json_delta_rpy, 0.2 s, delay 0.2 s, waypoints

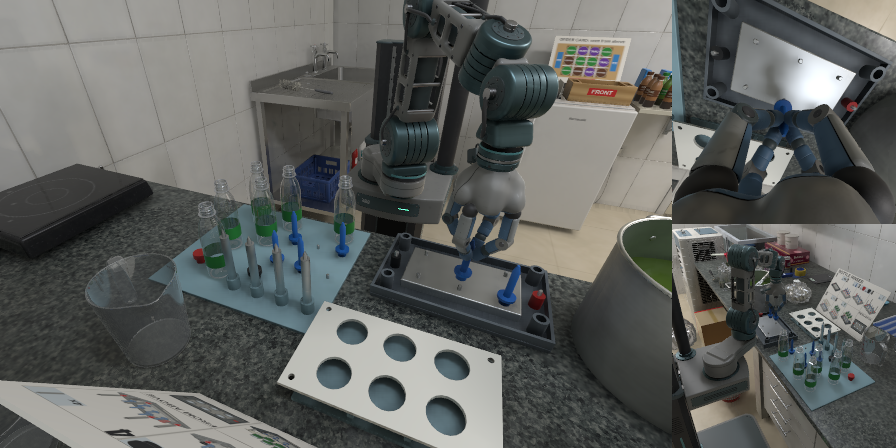R 453 268 131, 0 0 -100, 43 90 0, 6, tips 0 -13 156, 12 0 157, 0 11 157, -12 0 157. Base. Camera 978 228 484, -77 -32 -55, -39 92 1

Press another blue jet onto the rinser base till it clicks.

{"arm": {"position": {"x": -0.9, "y": -0.1, "z": -8.1}, "rotation": {"roll": 0.3, "pitch": -0.1, "yaw": 0.0}, "grip": 0.00, "thumb": {"thumb_x": 0.0, "thumb_y": 21.0, "thumb_z": -13.6}, "index": {"index_x": -33.0, "index_y": 0.0, "index_z": -25.2}, "middle": {"middle_x": 0.0, "middle_y": -32.9, "middle_z": -25.0}, "ring": {"ring_x": 34.0, "ring_y": 0.0, "ring_z": -26.1}}}
